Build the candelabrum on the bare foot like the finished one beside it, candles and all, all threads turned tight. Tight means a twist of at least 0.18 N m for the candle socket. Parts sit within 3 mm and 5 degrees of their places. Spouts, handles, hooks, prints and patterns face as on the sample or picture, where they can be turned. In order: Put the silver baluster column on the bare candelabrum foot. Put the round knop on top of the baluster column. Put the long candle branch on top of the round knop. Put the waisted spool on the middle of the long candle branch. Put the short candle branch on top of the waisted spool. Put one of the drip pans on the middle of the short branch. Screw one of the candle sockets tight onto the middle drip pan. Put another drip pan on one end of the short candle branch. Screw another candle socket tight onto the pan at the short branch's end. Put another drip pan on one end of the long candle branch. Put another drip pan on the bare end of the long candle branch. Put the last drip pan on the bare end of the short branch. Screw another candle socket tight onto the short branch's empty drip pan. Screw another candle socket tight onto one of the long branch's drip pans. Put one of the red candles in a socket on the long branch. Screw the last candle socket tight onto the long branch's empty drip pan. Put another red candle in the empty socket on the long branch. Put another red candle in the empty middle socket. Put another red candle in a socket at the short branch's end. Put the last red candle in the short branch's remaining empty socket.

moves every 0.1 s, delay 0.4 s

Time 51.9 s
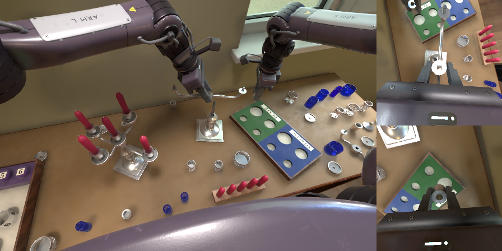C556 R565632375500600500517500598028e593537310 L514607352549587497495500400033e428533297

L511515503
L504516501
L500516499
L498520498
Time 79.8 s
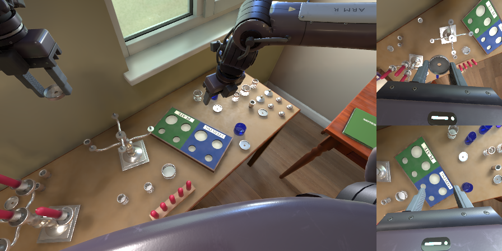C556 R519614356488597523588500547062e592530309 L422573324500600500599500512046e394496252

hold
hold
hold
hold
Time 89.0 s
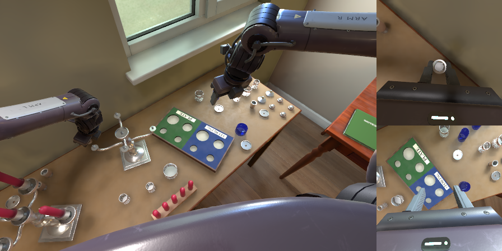C556 R532622361491597524594500535062e599536306 L390661346452587513525500597026e394556283

R549530522501517500500e500510502 L538451490499497500500e532447511
R549530521500516500500e496511505 L542454489499496500500e538449509
R547530521500516500500e495518506 L547460487500496500500e545453507
R546532520501516500500 L551468487500497500500e552458505
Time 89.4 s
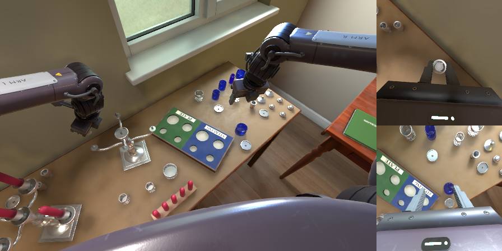C556 R553636371497597525599500511062e603542303 L402638343452587511521499598026e398538286

R545533519501516500500 L553481486499497500500e555470505
R542531519501515499500 L552495486499497500500e554483506
R533526515501513499500 L541507489500498500500e542498508
R522519510501509500500 L527512493500498500500
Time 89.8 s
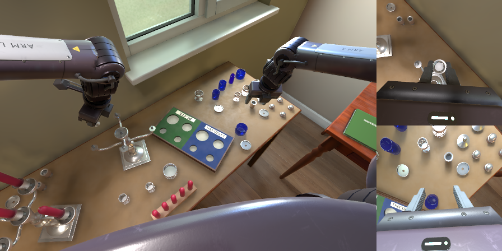C556 R575650381503597525599500486062e602549304 L421619338451587509516499599026e416516288

R509509505500505500500 L513509495
R501501501 L503503497
hold
hold
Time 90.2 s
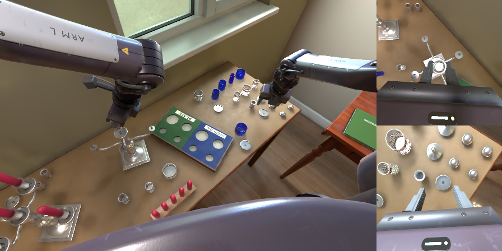C556 R592663388509597524594500465062e595556309 L441618333450586506513500599026e432513290

hold
hold
hold
R498498498
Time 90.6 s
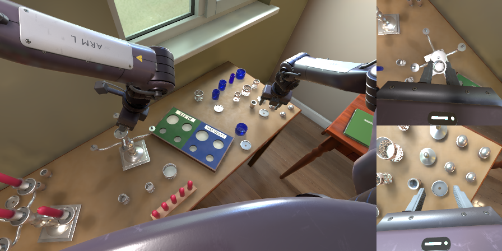C556 R594665390510597524593500462062e595557309 L444620333450587506512500599026e433514291

hold
hold
hold
R499508498 L491503499
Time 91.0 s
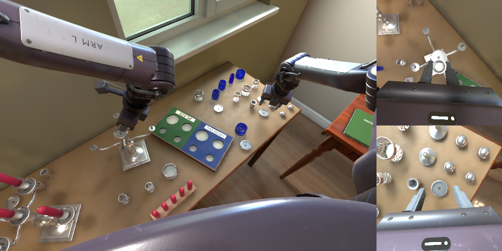C556 R594665390510597524593500463062e595557309 L444620333450586506512500599026e433514291

R500518498 L483507500
R499522498 L482510501
R499521498501500500500 L486510500
R500517498 L493510499
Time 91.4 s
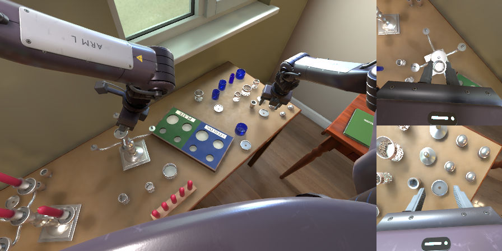C556 R594665390510597524593500462062e594557310 L443620333450587506512500599026e432514291

R500512498 L499509498
R500505498 L500508498
L499508499
L499505499
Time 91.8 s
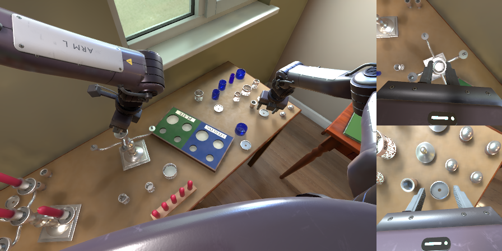C556 R594675389510597524593500462062e591563311 L437624334450587506512500599026e430516291

hold
R499499499500500500460
R499500499500500500460
R499499499500500500460
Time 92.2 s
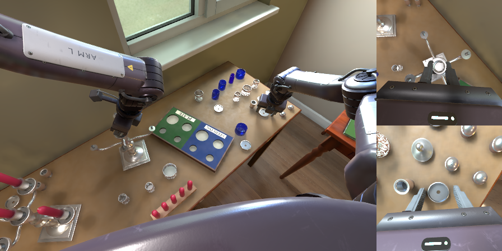C556 R594678389509597524593500462062e590564311 L437628334450586506512500599026e430518293

hold
hold
R499498498500500499460
R499499498500500499490
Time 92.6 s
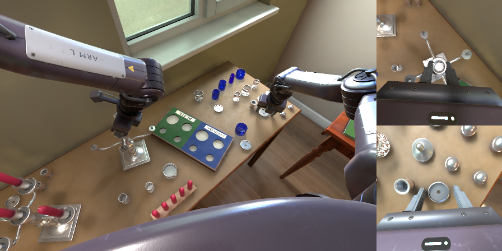C556 R594678389509597524593500462062e590565312 L437628334450586506512500599026e430519293

R499499499500500500490
R500499499500500500490
hold
hold
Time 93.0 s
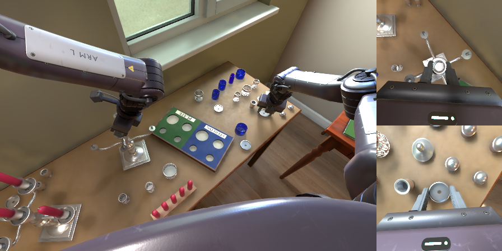C556 R594678389510597524593500462045e590565312 L437628334450586506512500599026e430519293

hold
hold
hold
L499500499500500499515
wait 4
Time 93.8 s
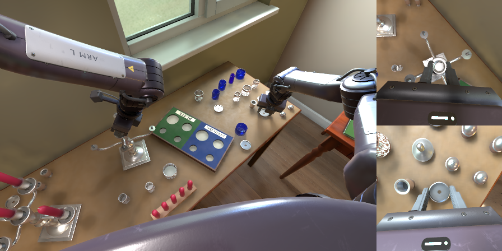C556 R594678390510597524593500463045e590565312 L437628334450586506512500599026e430519293

hold
L500500498500500495500
L501501498499500486500
L500502498498500479500e451504488
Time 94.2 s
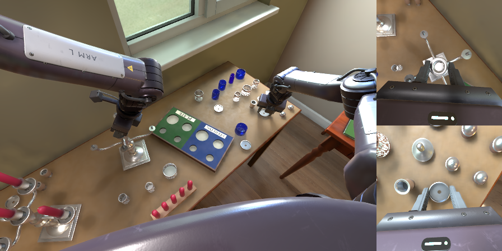C556 R594678389510597524593500463045e590565312 L437628334451587506512500599041e429518293

L500502499498500476500e441515484
L499501498497500476500e445519482
L500500498497500477500
R500499498 L501499499499500483460
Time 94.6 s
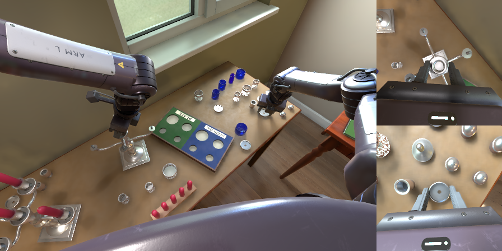C556 R594678389510597524593500463045e589565312 L437629334463593505512500599041e416518289

hold
hold
L501499499500500500500
hold
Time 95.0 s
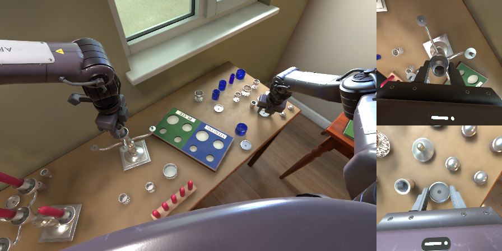C556 R594678389510597524593500462045e590565312 L438630333497600500512500599041e397525281

L499500499
hold
hold
hold
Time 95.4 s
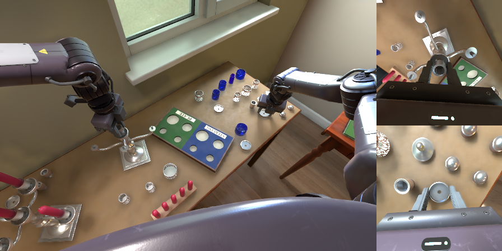C556 R594678389510597524593500463045e590565312 L438629333500600500512500599026e396525281

hold
L499500499500521500500e500505502
L499500499500542500500
L499500499500549500500e503500502
L499500499500550500500e503500502
L499500499500550500500e501503502
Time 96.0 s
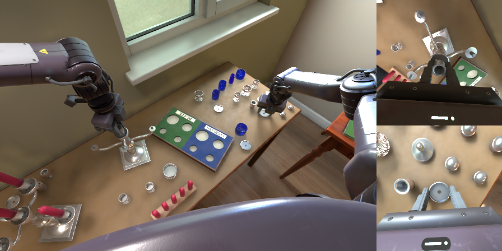C556 R594678389510597524593500462045e590565312 L438629334500600500516500599026e396525281

L499500499500550500500
L499500499500550500500e502503503
L499500498500550500500
L499500499500550500500e502503503
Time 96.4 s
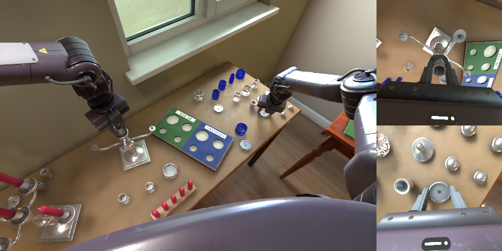C556 R594678389510597524593500463045e590565312 L438629334500600500579500562026e396525281

L499500499500550500500
L499500499500550500500e504500503
L499500499500550500500e502504503
L499500499500550500500
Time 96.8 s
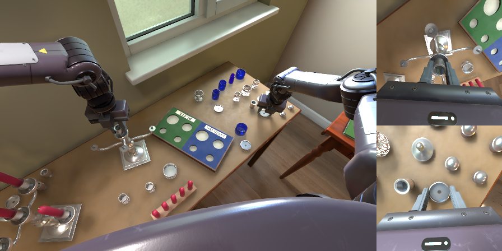C556 R594678389510597524593500462045e590565312 L438629334500600500600500490026e396525281

L499500499500550500500e503501503
L499500499500550500500e502502502
L499500499500550500500e501503502
L499500499500550500500
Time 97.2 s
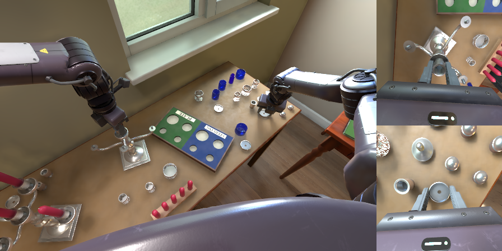C556 R594678389510597524593500462045e590565312 L438629334500600500565500424026e397524281

L499500499500550500500
L499500499500550500500
L499500499500546500500
L499500499500529500500
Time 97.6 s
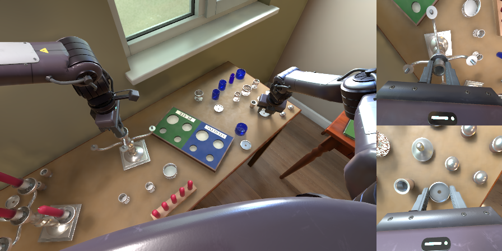C556 R594678389510597524593500463045e590565312 L438629334500600500495500400026e397524281

hold
hold
hold
L499500499500500500510
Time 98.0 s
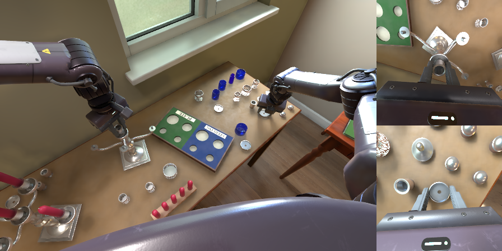C556 R594678389510597524593500462045e590565312 L438629334500600500432500427026e400520282

L499500499500500500509
hold
hold
hold
hold
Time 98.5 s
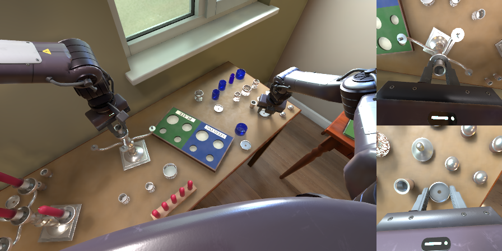C556 R594678389510597524593500462045e590565312 L438629334500600500429500429028e400520281

L500499498500488500500
L499499498500466500500
L499500499500450500500
L499500499500446500500
L499499499500446500500
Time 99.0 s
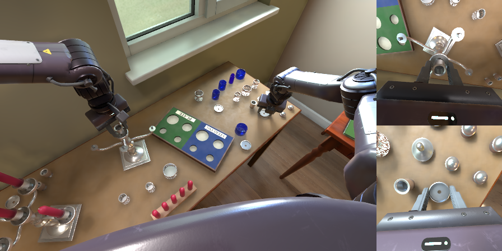C556 R594678389510597524593500463045e590565312 L438630334500600500431499427035e399521281

L499499498501445500500
L500500498500445500500e496511501
L500500498500446500500
L500499499500446500500
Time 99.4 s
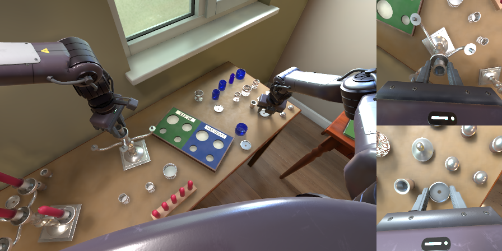C556 R594678389510597524593500463045e590565312 L438630334500600499497499400035e396527281

L499500499500446500500
L499500499500445500500
L499499499500445500500e501505502
L500499498500446500500e503499502
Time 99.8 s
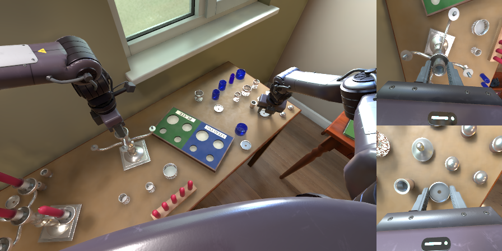C556 R594678389510597524593500463045e590565312 L438630333500600500572500431035e393532281

L500499499500446501500
L499500499500446500500e504499503
L499500499500446500500
L500499498500445500500e502500502
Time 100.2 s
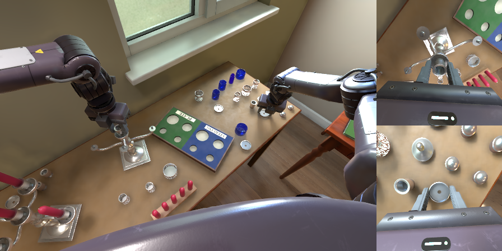C556 R594678389510597524593500463045e590565312 L438629333501600500600499507035e392534280

L499500498500445500500e502501502
L499499499500446500500e501500501
L499500499500445500500e503499502
L500499499500445500500
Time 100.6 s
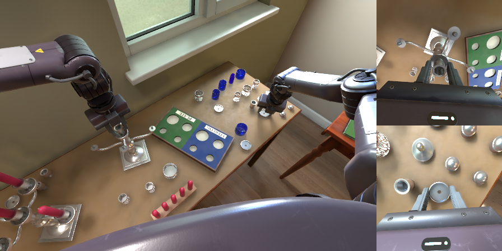C556 R594678389510597524593500463045e590565312 L438630333500600500563500578035e392534281

L500499498500446500500e502501502
L499500498500446500500
L499499499500446500500e503498502
L499500499500445500500e503498502
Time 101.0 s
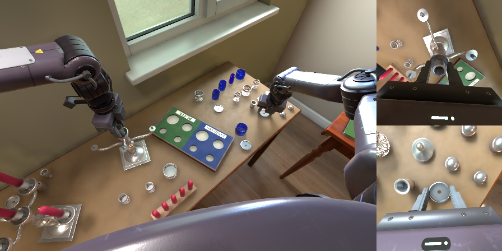C556 R594678389510597524593500462045e590565312 L438629334500600500485500599035e392535281

L500499499500445500500e504499503
L499500498500445500500e502501502
L499499499500446500500
L499500498500458500500
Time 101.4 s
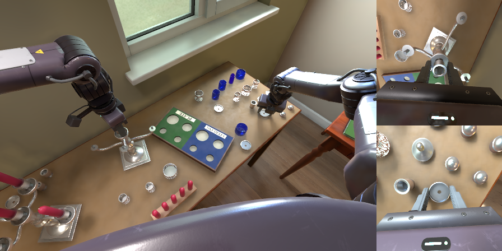C556 R594678389510597524593500462045e590565312 L438629334500600500417500556035e392534281

L499500499500480500500
L500499499500495500500
hold
L500499498500500500465
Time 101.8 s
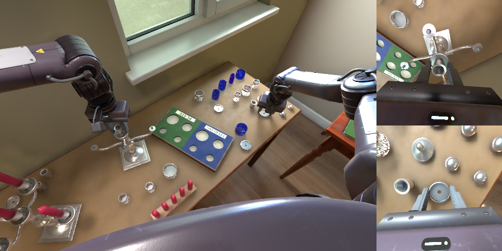C556 R594678389510597524593500463045e590565312 L438629334500600500402500479035e391536281

L499500498
hold
hold
hold
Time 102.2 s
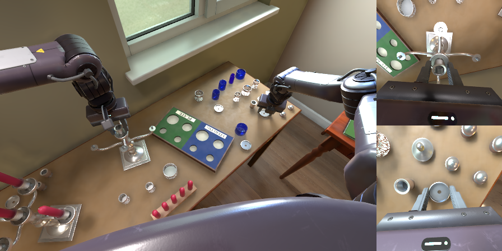C556 R594678389510597524593500462045e590565312 L438629334499600500405499469035e392536281

hold
L499499499500513500500e502496501
L499499499500535500500
L499499499500549500500e506488502
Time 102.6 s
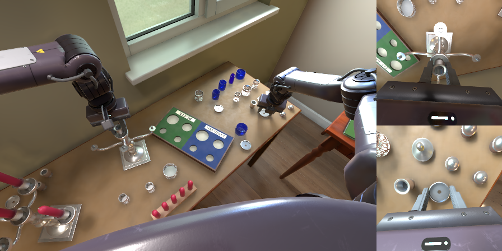C556 R594678389510597524593500463045e590565312 L438629333499600500405499468026e392537281

L499499499500554499500
L499499499500554499500
L499499499500554500500e506490502
L499499499500555500500
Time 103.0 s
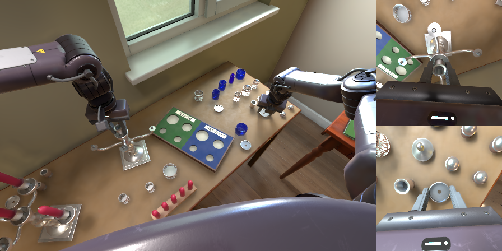C556 R594678389510597524593500462045e590565312 L438629334499600500400499503026e393533281

L499499499500555500500e508487502
L499499499500554499500
L499499499500554500500e505495502
L499499499500555500500
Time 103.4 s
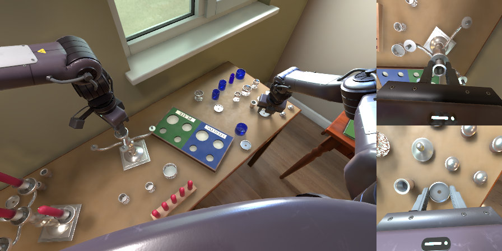C556 R594678389510597524593500462045e590565312 L438630334500600500434500575026e394529281

L499499499500555500500e502501502
L499499499500554500500
L499499499500554500500e502501502
L499499499500555500500
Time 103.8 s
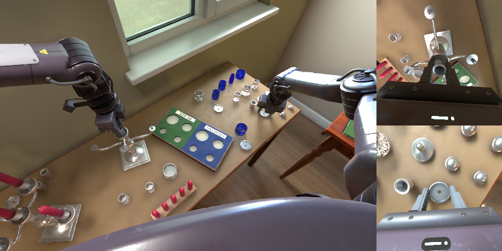C556 R594678389510597524593500462045e590565312 L438630334500600500511500599026e396525281

L499499499500555500500e501503502
L499499499500554500500
L499499499500554500500e502502502
L499499499500555500500
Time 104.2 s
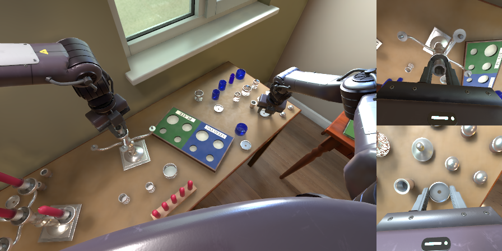C556 R594678389510597524593500463045e590565312 L438630333500600500581500559026e397524281

L499499499500555500500e502503503
L499499499500555500500
L499499499500555500500e503501503
L499499499500554500500e501503502
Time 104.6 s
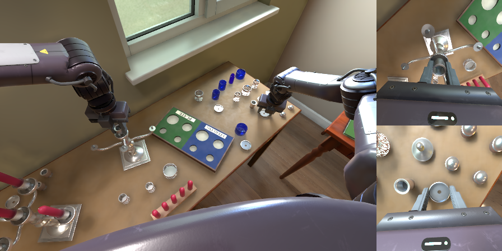C556 R594678389510597524593500463045e590565312 L438629333500600500598500480026e397524281

L499499499500554500500e502502502
L499499499500555500500e504500503
L499499499500555500500e504500503
L499499499500555500500
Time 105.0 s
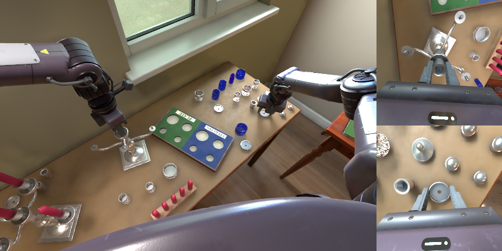C556 R594678389510597524593500463045e590565312 L438630333500600500551500414026e396525281

L499499499500554500500
L499499499500542500500
L499499499500520500500
L499499499500505500500
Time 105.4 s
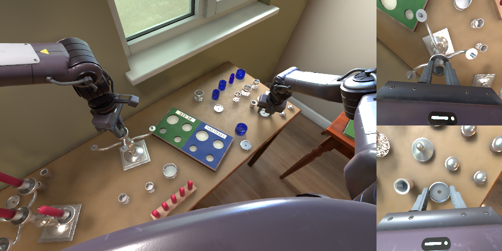C556 R594678389510597524593500463045e590565312 L438630334500600500471500404026e397524281

hold
hold
L499499499500500500510
L499499499500500500509
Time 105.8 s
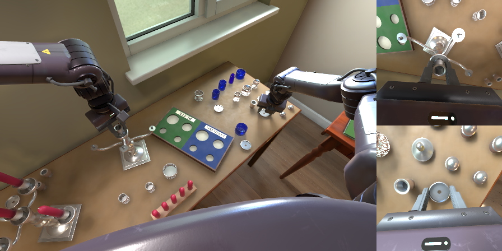C556 R594678389510597524593500462045e590565312 L438630334500600500430500429026e399521281

hold
hold
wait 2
L500500498500487500500
L500500498500465500500
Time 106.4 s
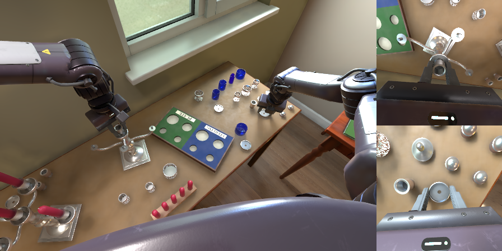C556 R594678389510597524593500462045e590565312 L438630334500600500429500429035e399521281

L499500498500451500500
L499500498500447500500
L499500499500446500500
L499499499500445500500
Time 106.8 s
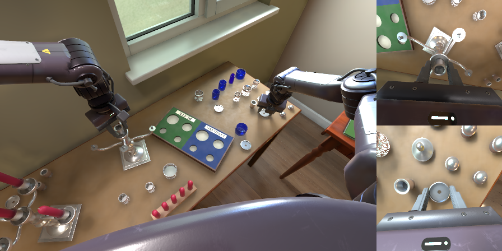C556 R594678389510597524593500463045e590565312 L438630334500600500441500419035e398523281

L500499498500445500500
L500499498500445500500e497510501
L499500499500446500500
L499500499500446500500
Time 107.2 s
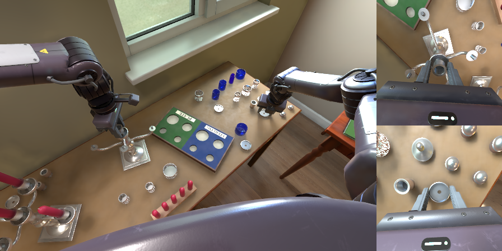C556 R594678389510597524593500463045e590565312 L438630334500600499518500402035e394529281

L499500498500446500500e500507502
L499499498500445500500e503499502
L500499499500445500500
L500500499500446501500e502501502
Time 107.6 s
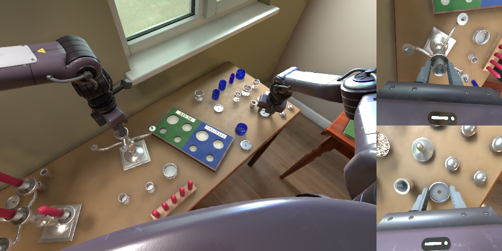C556 R594678389510597524593500463045e590565312 L438630333500600499585499447035e392534281

L499500499500446501500
L500499499500446500500e501499501
L499500498500445500500e501499501
L500499499500445500500e502500502
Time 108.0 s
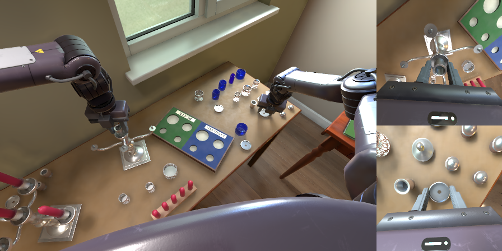C556 R594678389510597524593500463045e590565312 L438630333501600499596500527035e392534281

L500499498500445500500e501500501
L499499499500446500500
L499499499500446500500e503499502
L499500499500445500500
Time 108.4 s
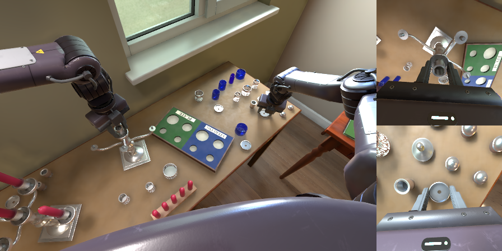C556 R594678389510597524593500462045e590565312 L438630333500600500545500589035e392535281

L500499499500446500500e503498502
L499500498500446500500
L499499499500446500500e502501502
L499500498500445500500e504498503
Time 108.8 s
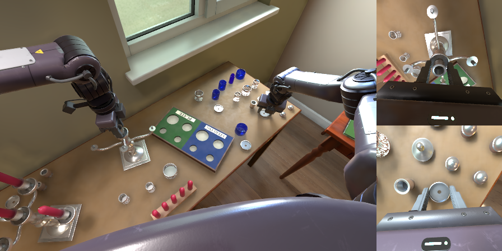C556 R594678389510597524593500462045e590565312 L438630334500600500465500594035e392535281

L499499499500445500500
L500500498500445500500
L499500499500458500500e500508502
L499499499500480500500
